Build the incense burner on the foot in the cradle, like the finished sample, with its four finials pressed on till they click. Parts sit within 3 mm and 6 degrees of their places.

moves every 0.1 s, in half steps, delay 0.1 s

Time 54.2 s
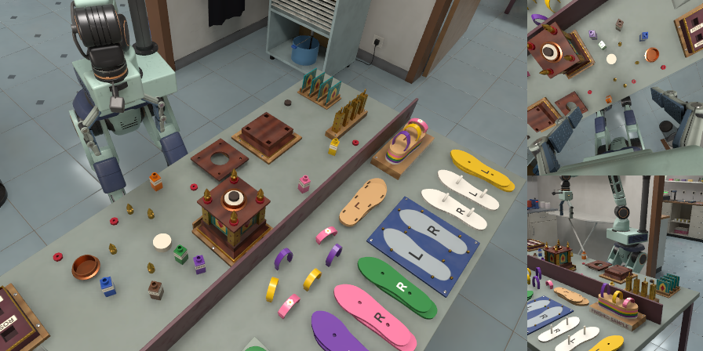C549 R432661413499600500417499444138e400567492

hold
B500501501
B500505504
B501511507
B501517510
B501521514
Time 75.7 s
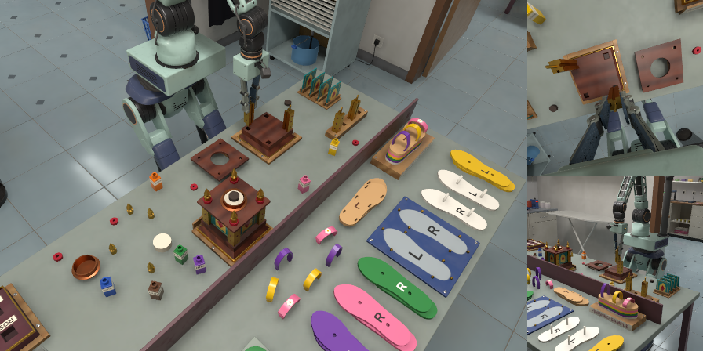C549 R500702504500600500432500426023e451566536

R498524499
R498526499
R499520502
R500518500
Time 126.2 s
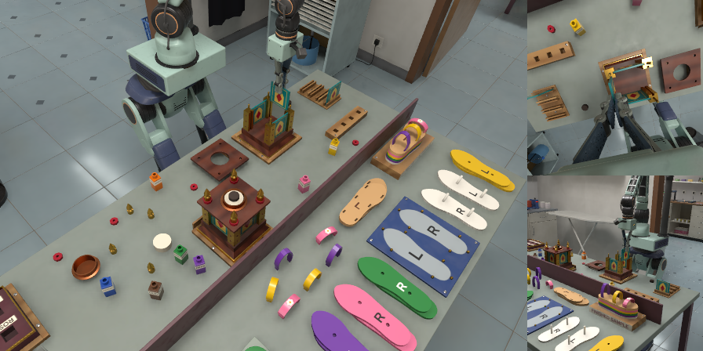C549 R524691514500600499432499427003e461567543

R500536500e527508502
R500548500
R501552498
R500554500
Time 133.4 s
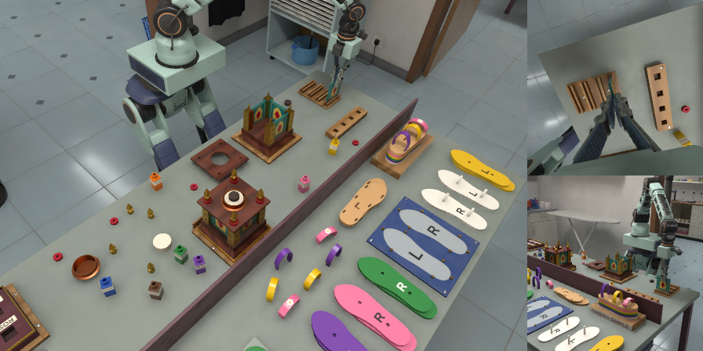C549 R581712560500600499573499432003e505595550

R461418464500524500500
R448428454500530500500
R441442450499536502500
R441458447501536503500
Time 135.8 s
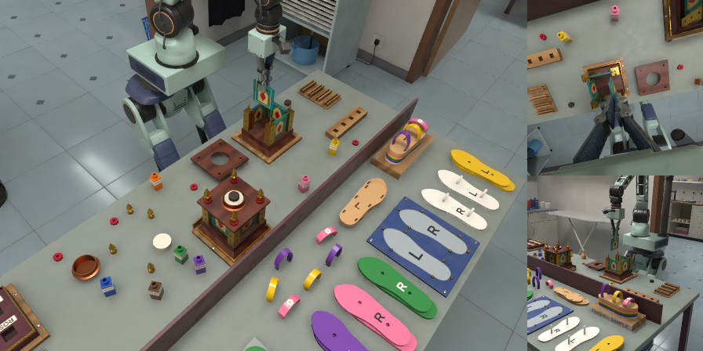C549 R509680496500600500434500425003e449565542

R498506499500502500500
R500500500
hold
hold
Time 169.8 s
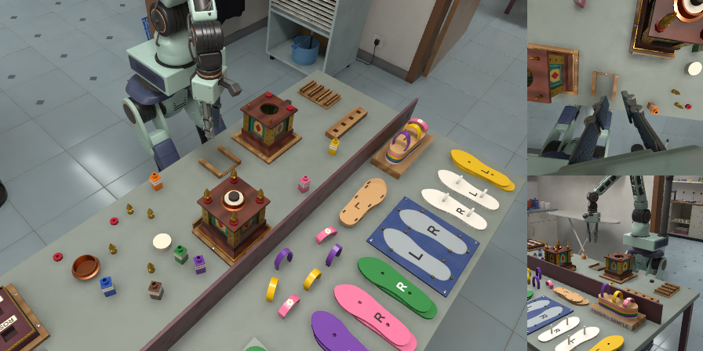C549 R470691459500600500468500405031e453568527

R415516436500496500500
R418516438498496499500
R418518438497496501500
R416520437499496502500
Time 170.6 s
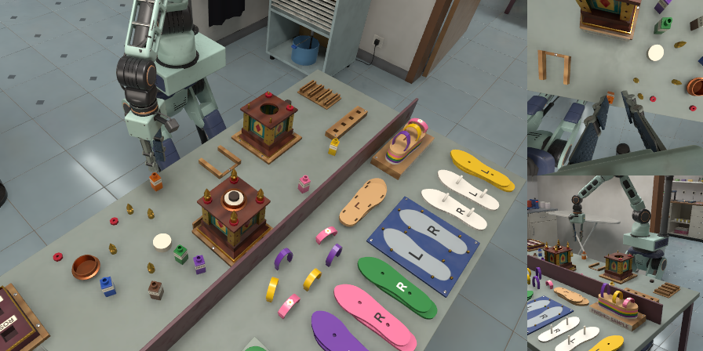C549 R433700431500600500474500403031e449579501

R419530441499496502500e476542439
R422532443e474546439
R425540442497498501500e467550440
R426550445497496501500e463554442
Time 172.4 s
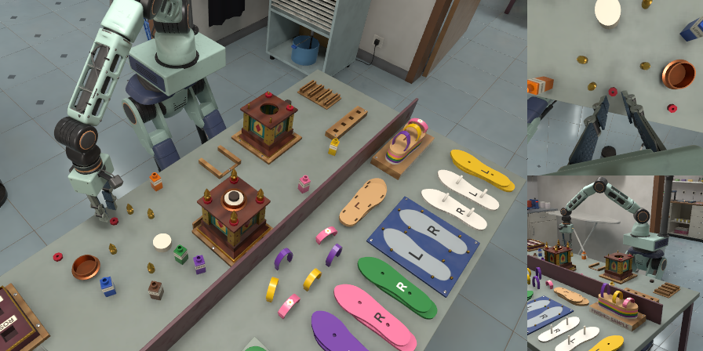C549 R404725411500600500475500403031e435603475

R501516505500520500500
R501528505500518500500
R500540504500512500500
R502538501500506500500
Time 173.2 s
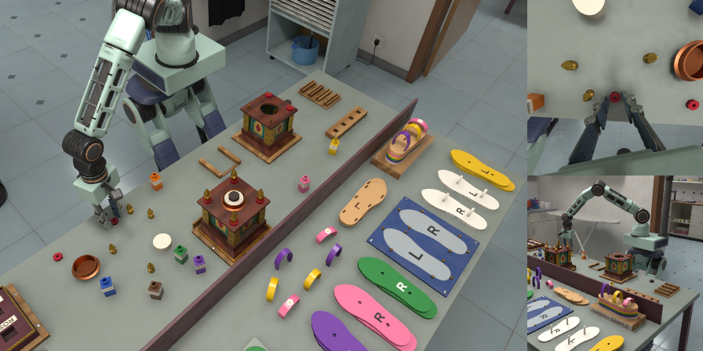C549 R405735412500600500461500408031e436608472

R500500500500500500469
hold
hold
hold
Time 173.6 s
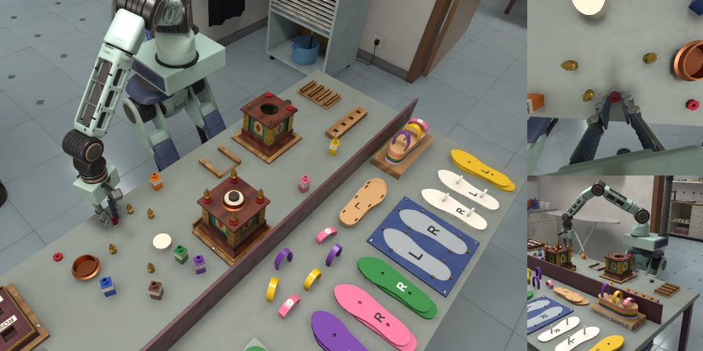C549 R405735412500600500461500408022e436608472

hold
hold
hold
hold
R500480500
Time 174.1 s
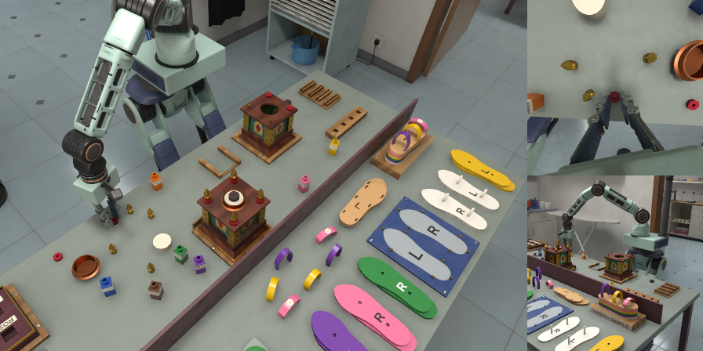C549 R405735412500600500461500408021e436608472

R502458501
R507432507
R515416514
R528412527e530440547
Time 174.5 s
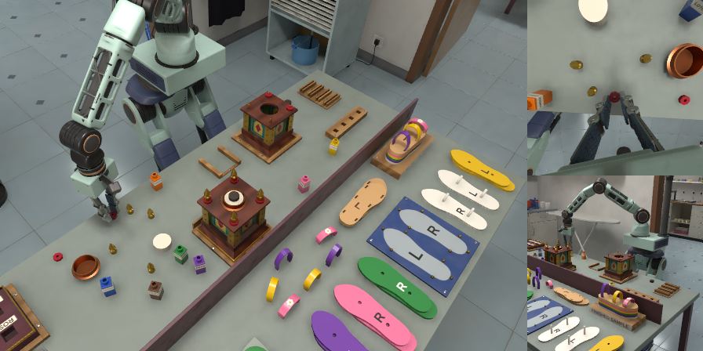C549 R406724413500600500461500408021e438599478

R539420540
R552428548
R559440557
R563454562
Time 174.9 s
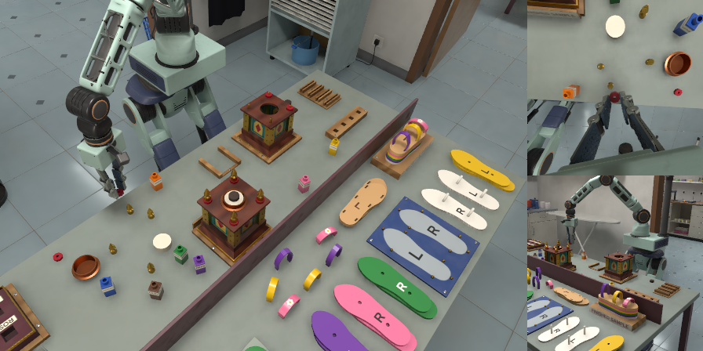C549 R415707422499600499461499408021e445586491

R566462564
R569468568
R572474570
R570478569
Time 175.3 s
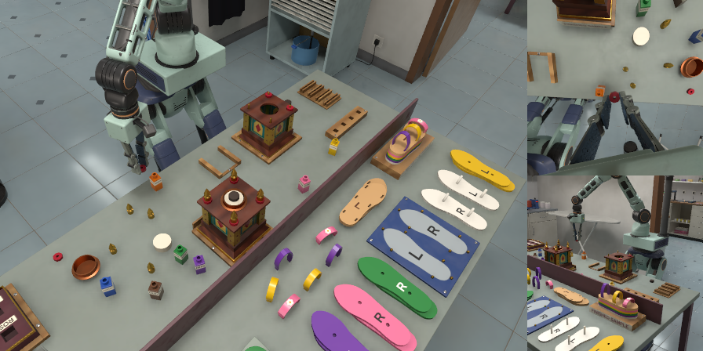C549 R430699437499600499461499408021e449575507

R572480570
R571482572
R572486570
R572488570
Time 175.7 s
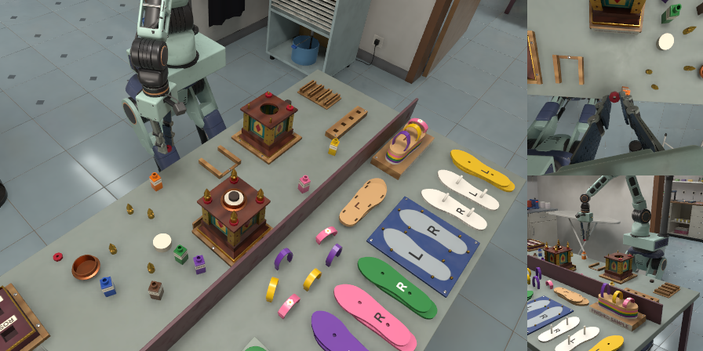C549 R446695452499600499461499408021e450569523

R572488570
R574488571
R572490570
R571492572
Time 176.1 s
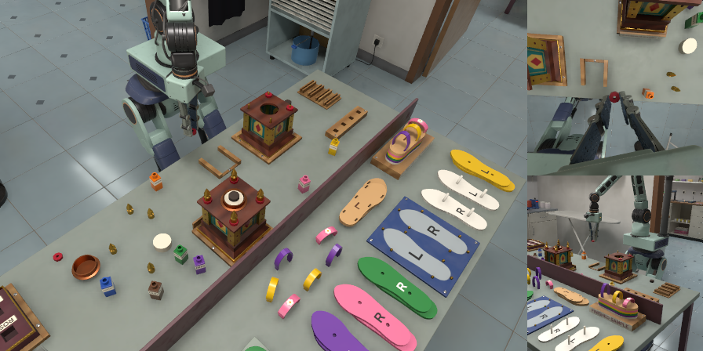C549 R462692467499600499461499408021e446565535

R573492573
R572492570
R574494571
R573496573
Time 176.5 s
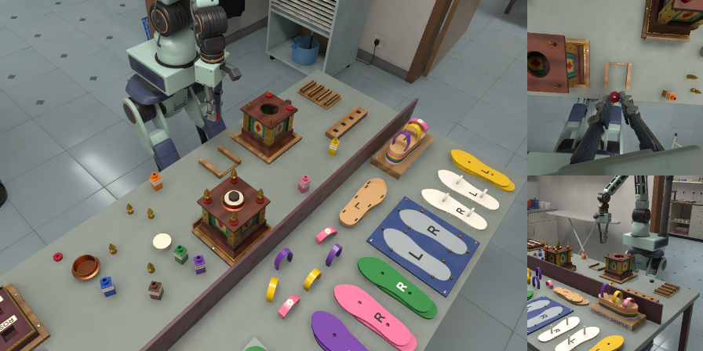C549 R478691483499600499461499408021e443564542

R572496570
R569498568
R565502563
R549504546
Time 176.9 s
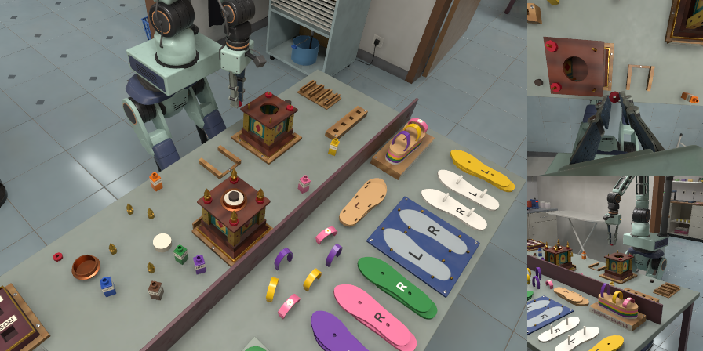C549 R493690498499600499461499408021e444564544

R531506530
R515506514
hold
hold
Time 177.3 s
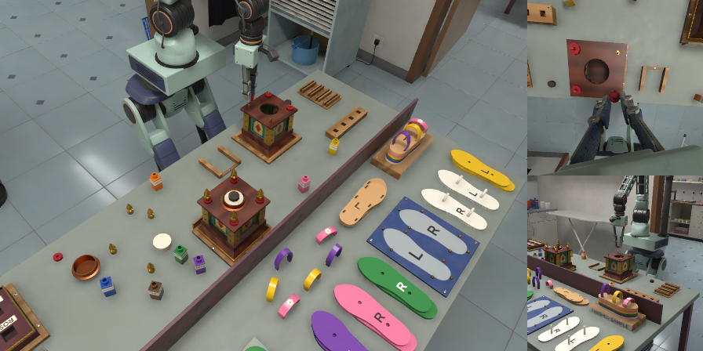C549 R499691504500600499461499408021e445564544

hold
hold
hold
hold
R496514502
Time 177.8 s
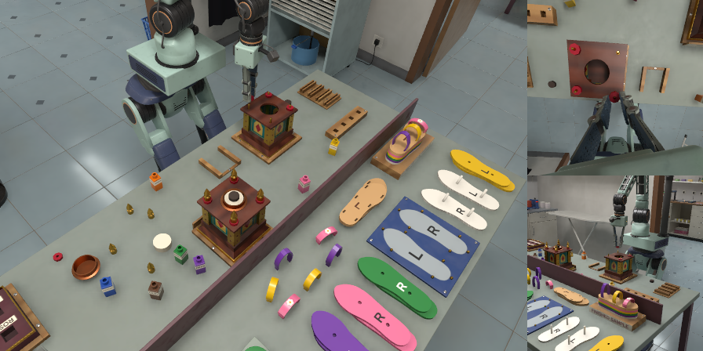C549 R499691504500600500461500408021e445564544

R493528503
R496532502
R497526501
hold
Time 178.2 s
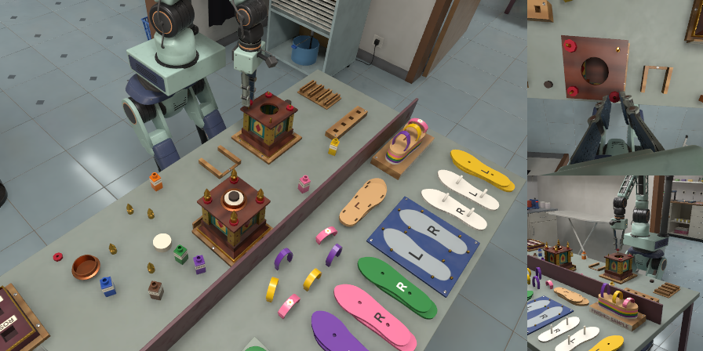C549 R498697504500600500461500408021e449565542

R500504500
R500500500
hold
R500502500
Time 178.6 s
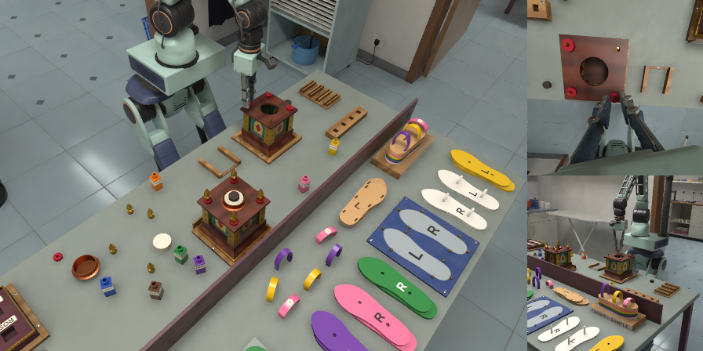C549 R498698504500600500461500408021e449565542

R500512500
R500522500
R500516500
R500506500
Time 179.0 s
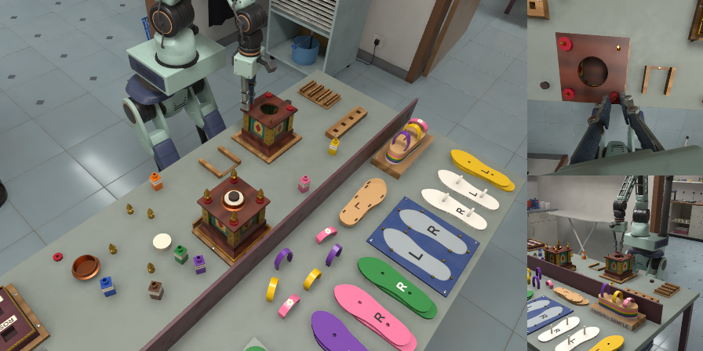C549 R498701504500600500461500408021e452565540

hold
hold
R500500500500500500513
hold
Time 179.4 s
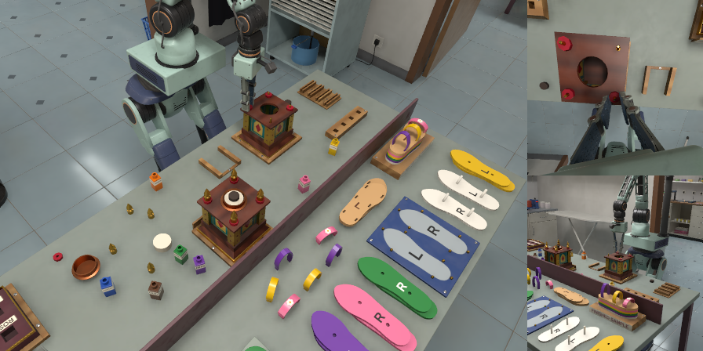C549 R498701504500600500461500408024e452565540

hold
hold
hold
hold
R500478500
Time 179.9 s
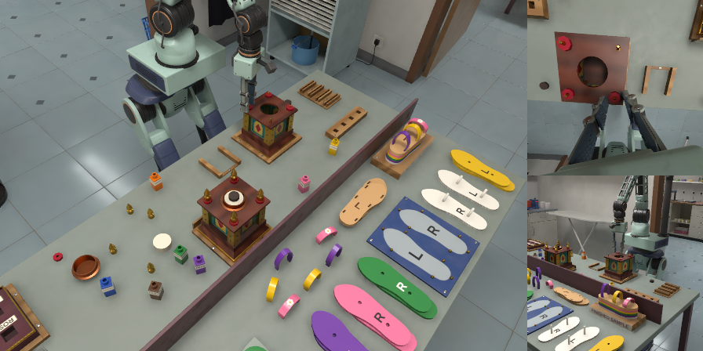C549 R498701504500600500461500408034e452565540

R498456496
R484452481
R467458459
R451476435
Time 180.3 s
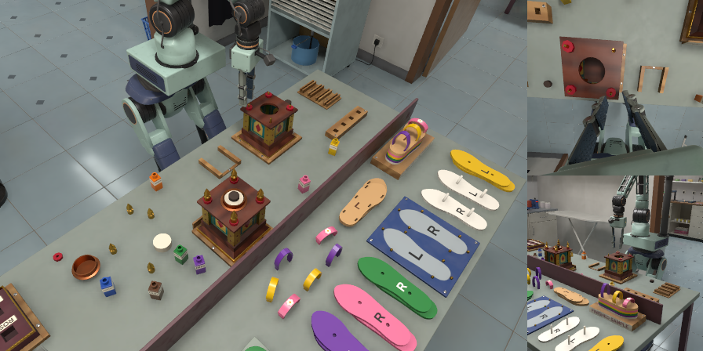C549 R495691500500600499461500408034e444564544

R440494421
R434508415
R434514415
R434518415
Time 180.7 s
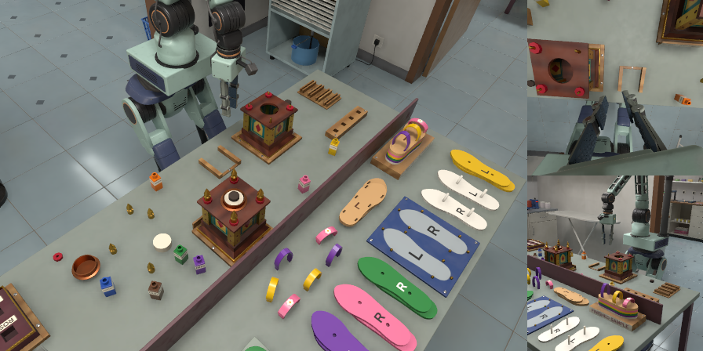C549 R481692482500600500461500408034e446565539

R436522416
R434526415e536516449
R436526416
R438526418
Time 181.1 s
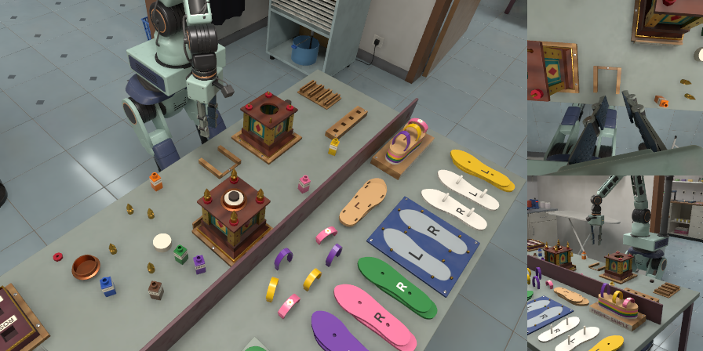C549 R467697464500600501461501408034e453568527

R436528416
R436530416
R438530418
R439530420
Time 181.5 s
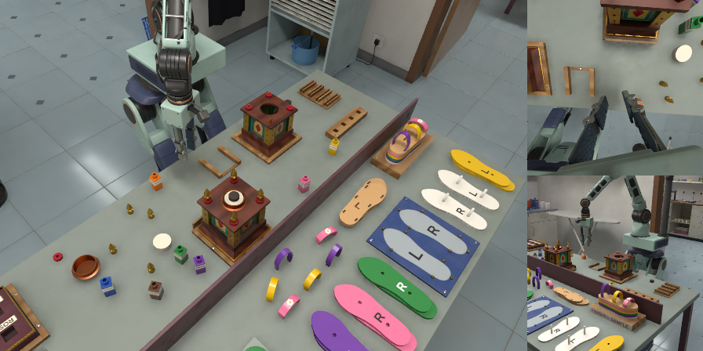C549 R453703446500600501461501408034e456575511

R437530419
R438532418
R439534420
R441538424
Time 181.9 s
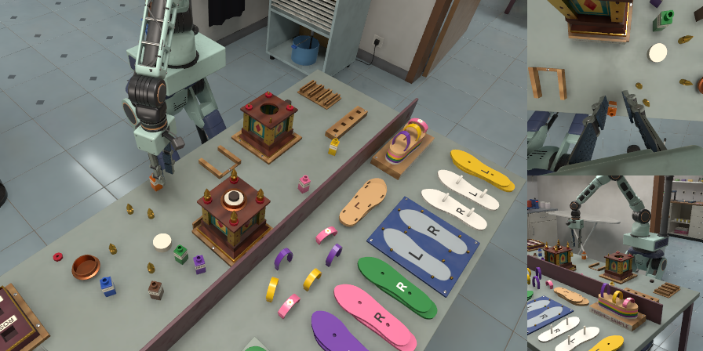C549 R439711428500600501461501408034e452585494

R447540430
R464540452
R482534475
R494520491
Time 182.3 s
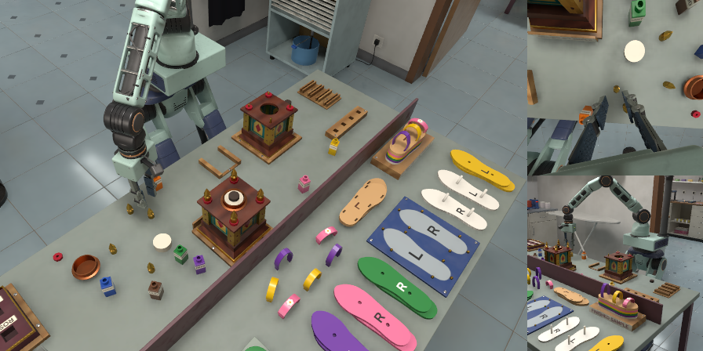C549 R430719417500600501461501408034e448594483

R499506497
hold
hold
hold
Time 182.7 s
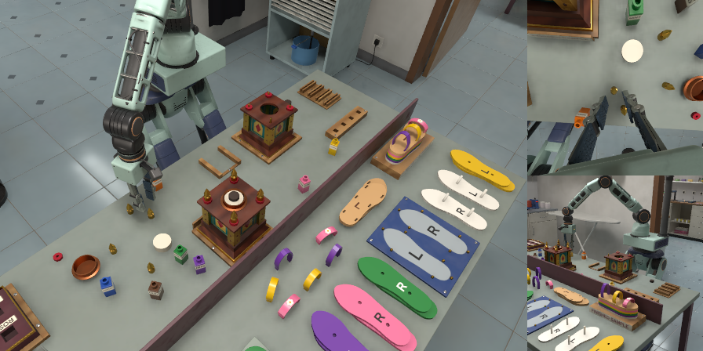C549 R430720417500600500461500408034e448595483

hold
hold
R503514502
R505530503e509514489
R505544503
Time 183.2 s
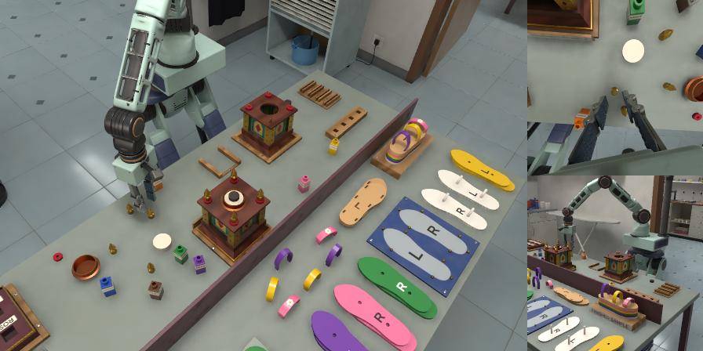C549 R430723417500600500461500408034e449596482

R502548501
R497540501
R500526500
R502512501
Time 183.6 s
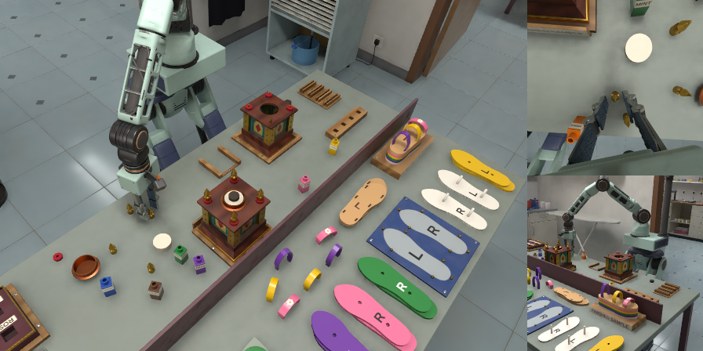C549 R431732417500600500461500408034e449601478

R500504500
hold
R500500500500500500466
R500498500
hold
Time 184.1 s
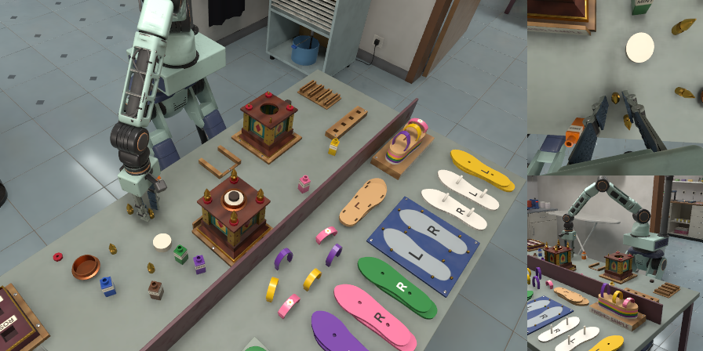C549 R431732418500600500461500408030e449601478

hold
hold
hold
hold
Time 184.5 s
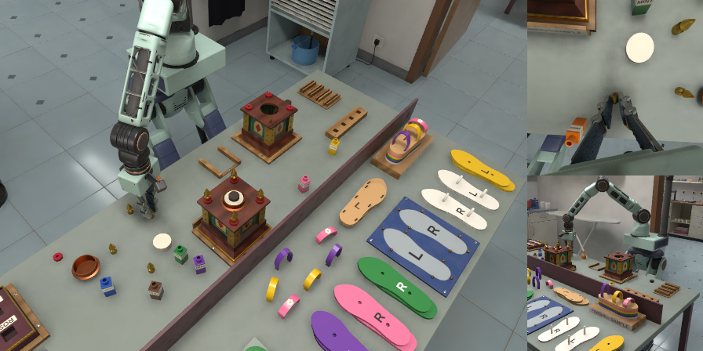C549 R431732417500600500461500408014e449601478

hold
R500480500
R502456501
R506430506
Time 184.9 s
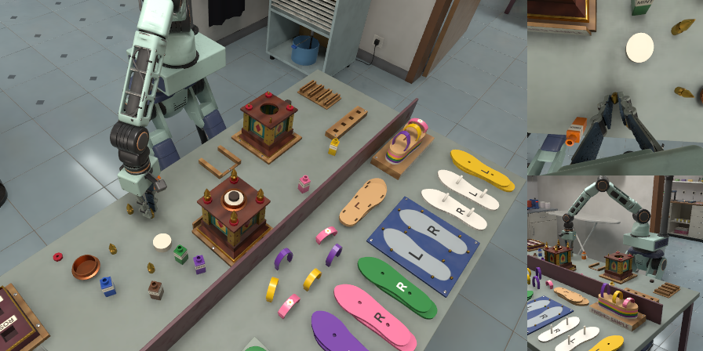C549 R431729417500600500461500408014e449598480

R512412515
R522408530
R532412540
R543426552
